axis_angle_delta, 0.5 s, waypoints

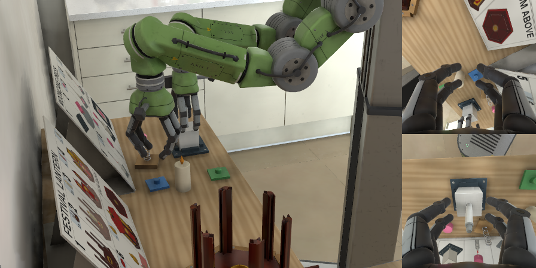R 395 -2 85, 1 0 -100, -42 91 0, 65, tips 19 -41 146, 18 40 146, -18 40 146, -18 -41 146. L 404 285 151, 0 0 -100, 100 -8 0, 27, tips 18 21 146, 18 -22 146, -18 -21 146, -18 21 146. Base. Camera 108 1306 721, 16 -88 -45, -99 -17 -3

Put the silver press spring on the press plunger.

right position: 0.6 0.7 7.5; rotation: -0.39 0.48 0.78 0.7; gripper: 6.7; thumb: 0.0 -0.1 0.0; index: 0.0 0.1 0.0; middle: 0.0 0.1 0.0; ring: 0.0 -0.1 0.0
left position: 0.0 0.0 0.0; gripper: 2.7; thumb: 0.0 -0.1 0.0; index: 0.0 0.0 0.0; middle: 0.0 0.0 0.0; ring: 0.0 0.0 0.0
